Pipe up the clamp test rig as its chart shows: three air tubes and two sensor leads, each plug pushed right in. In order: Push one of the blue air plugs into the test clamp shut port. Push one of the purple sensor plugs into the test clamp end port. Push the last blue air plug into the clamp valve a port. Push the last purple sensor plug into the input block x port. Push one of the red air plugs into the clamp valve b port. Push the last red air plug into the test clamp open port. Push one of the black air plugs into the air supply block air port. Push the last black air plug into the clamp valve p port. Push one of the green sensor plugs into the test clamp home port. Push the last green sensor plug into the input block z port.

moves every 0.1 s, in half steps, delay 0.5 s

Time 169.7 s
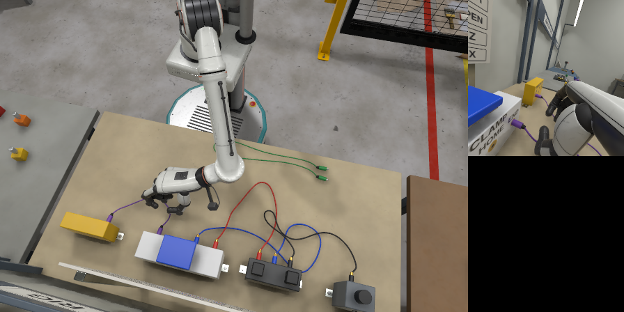C565 R433747318460585465409466522013t524542654i524592656m509561605r486557594l469555585e475640415

R518498509499494497500
R539498516499486497500
R565498523500480496500
R581500527499474493500
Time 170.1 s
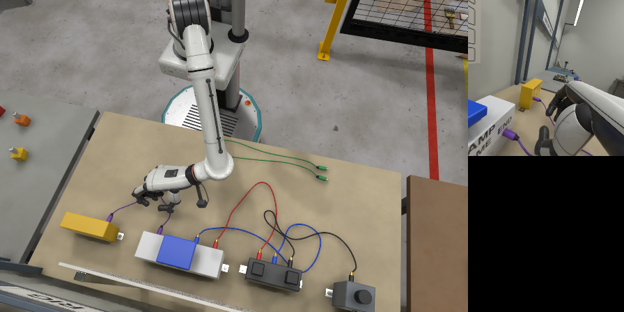C565 R427747319460585465409466522013t524542654i524592656m509561605r486557594l469555585e467639417

R590498531499472493500
R593498533499470493500
R596500532502468492500
R594500531502468492500
